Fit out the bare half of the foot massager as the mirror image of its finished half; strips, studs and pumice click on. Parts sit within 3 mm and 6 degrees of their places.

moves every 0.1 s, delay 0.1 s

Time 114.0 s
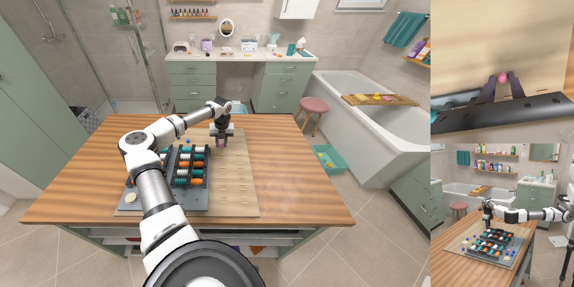C545 R508645393500600500600500499022e449579324

hold
hold
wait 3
R499491499
R498481496
R490471486
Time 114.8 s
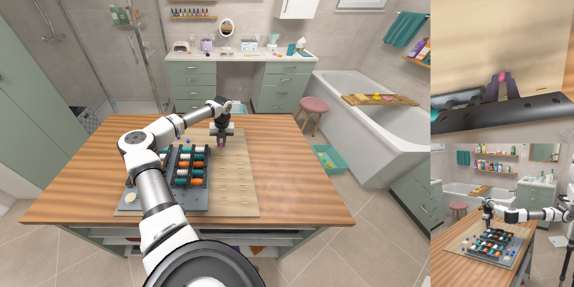C545 R507643393500600500600500499017e449579324

R482467473
R474469462
R471476456
R469483452
R468487451e463497459
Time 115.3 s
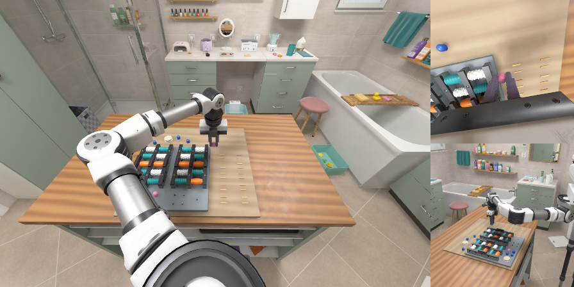C545 R495629375500600501600500499017e432570310

R467489450e464499455
R466492450e467498452
R466495449
R466498449
R467501449
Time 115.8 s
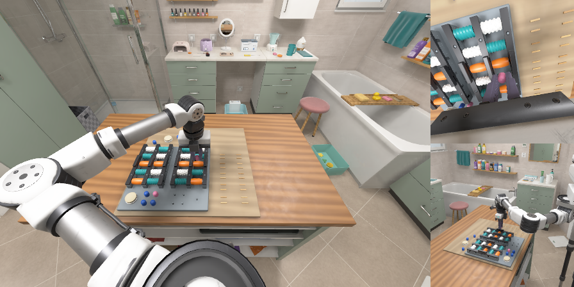C545 R478625350500600501600500499017e415569285

R468504450
R470507454
R472510458499500500500
R477515466
R483520474
